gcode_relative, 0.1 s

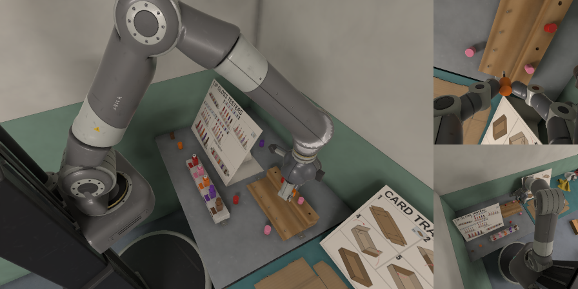R 491 -353 199, 7 -1 -100, 100 -2 7, 14, tips 0 -20 175, 30 99 175, 0 17 177, -30 99 175. Base. Camera 47 -483 831, 47 51 -72, 71 -70 -3

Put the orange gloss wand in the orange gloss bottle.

G91 G1 X-11.7 Y18.6 Z4.3 A0.4 B0.1 C7.8 S0.0
